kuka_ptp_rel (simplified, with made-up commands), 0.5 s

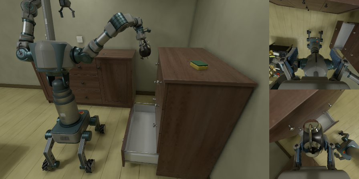R joints 33 133 -29 93 -71 97 -67, 266 -671 988, -31 -28 -91, -76 65 5, 50. L joints 170 0 -126 48 -22 115 -138, 452 30 1227, 0 0 -100, 0 -100 0, 96. Torso joints 160. Base. Camera -880 -632 1240, 87 4 -50, 4 -100 -1

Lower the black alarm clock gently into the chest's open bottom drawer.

R: PTP_REL {A1 0.65, A2 -5.28, A3 -12.59, A4 9.43, A5 -6.18, A6 -10.50, A7 13.75}
R: GRIP(38.0)
